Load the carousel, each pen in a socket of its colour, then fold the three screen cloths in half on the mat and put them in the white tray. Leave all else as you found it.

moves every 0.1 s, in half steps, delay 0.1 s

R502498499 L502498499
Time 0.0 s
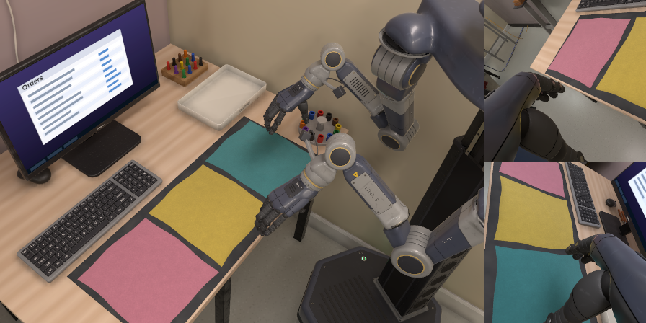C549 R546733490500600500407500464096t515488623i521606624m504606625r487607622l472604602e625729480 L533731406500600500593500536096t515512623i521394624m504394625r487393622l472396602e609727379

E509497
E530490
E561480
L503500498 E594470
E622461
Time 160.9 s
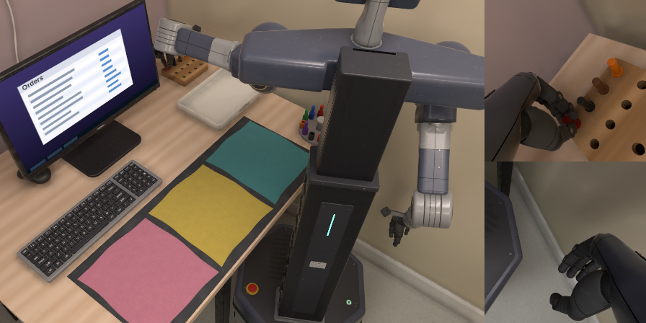C549 R648837457495596471514530594030t515524625i521569625m504569625r488570622l472572609e624721405 L443769611500600500554500416002t515463624i524447626m506445625r490460559l479460554e462681520

L504498497t501488496r500499498l500500498
L505496495
hold
Li498507497r499499499l500499499
hold
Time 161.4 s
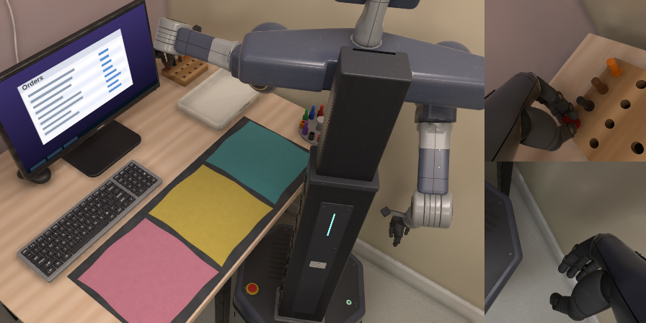C549 R648837457495596471514530594030t515524625i521569625m504569625r488570622l472572609e624721405 L443769611500600500554500416002t515463624i524447626m506445625r490459557l479459552e462680520

hold
L502494498r500499499l500499499
L502488498
L502478498
L502470498
L502462498
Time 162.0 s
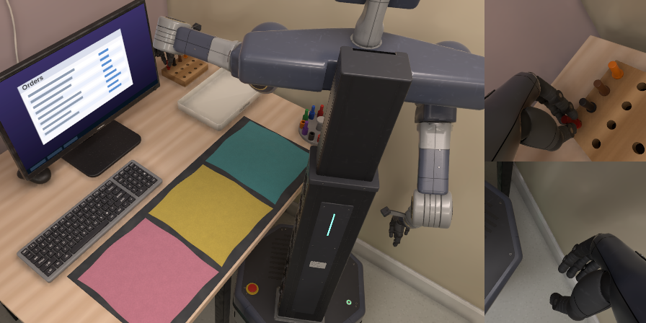C549 R648837457495596471514530594030t515524625i521569625m504569625r488570622l472572609e624721405 L443765611500600500554500416002t514463624i524447626m506445625r490458556l478458551e461678519

L502454498e497468492
L505446495e497458490
L513444490
L529452477
L545464465
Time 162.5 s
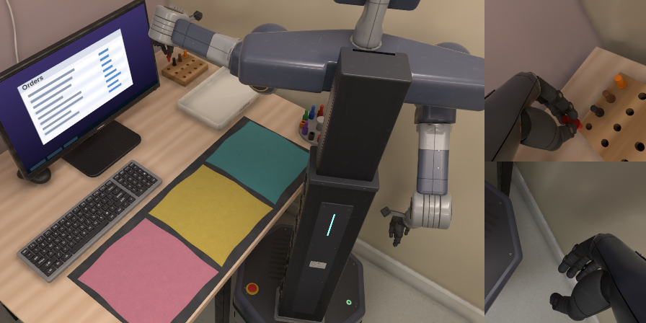C549 R648837457495596471514530594030t515524625i521569625m504569625r488570622l472572609e624722405 L445754610500600500554500416002t514463624i524447626m506445625r490458556l478458551e460670517

L560476453
L569482445e498450476
L575488444500502498500e494468471
L578492444500504500500e487492466
L582494443500506500500
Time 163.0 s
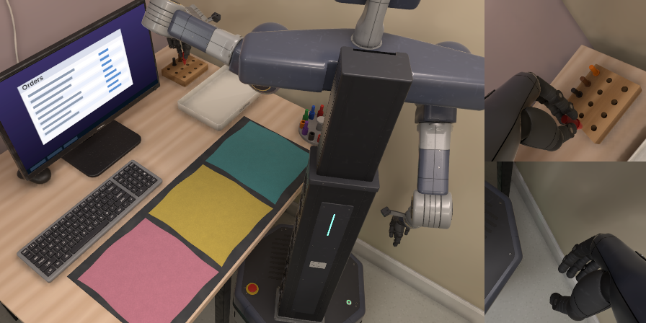C549 R648837457495596471514530595030t515524625i521569625m504569625r488570622l472572609e624722405 L465748595499600500552500415002t514463624i524447626m506445625r490458556l478458551e458658507

L585496445500508500500
L587500444500510500500e498494488
L589500444500512500500e499494492
L589500444500512500500
L589500444500512500500e501508506
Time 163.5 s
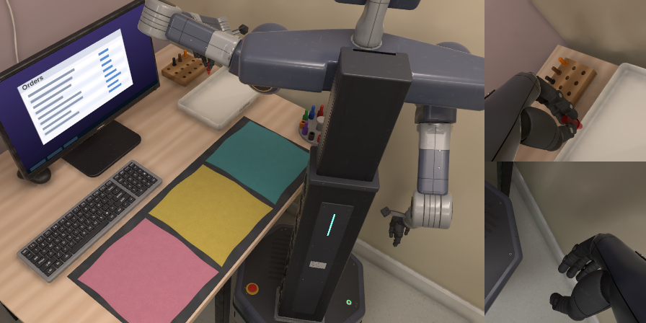C549 R648837457495596471514530595030t515524625i521569625m504569625r488570622l472572609e624722405 L489748580499600501544502410002t514463624i524447626m506445625r490458556l478458551e456657503

L588502442500510500500e502510514
L588502442498510500500e506514525
L589502444498512500500e509516535
L589502444500512500500e512522543
L588502442500510502500e519532556
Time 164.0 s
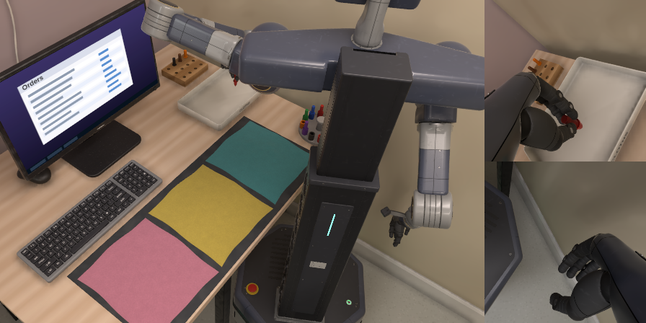C549 R648837457495596471514530595030t515524625i521569625m504569625r488570622l472572609e624721405 L513748564499600501534502406002t514463624i524447626m506445625r490458556l478458551e458662511

L588502442500510502500e526536567
L587502444500512500500e539538573
L587502444500512500500e553544581
L589500444500510502500e571554593
L588500442500510502500e596548597
